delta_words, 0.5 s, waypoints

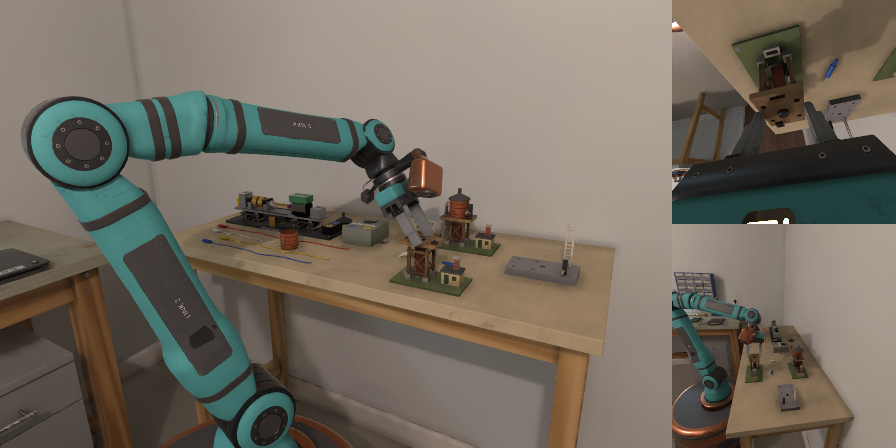R 171 296 896, 46 84 -29, 54 -1 84, 55. Camera 396, -1 28 96, 100 3 0

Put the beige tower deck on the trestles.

R down 4 away 1 tipaway 0 close 10
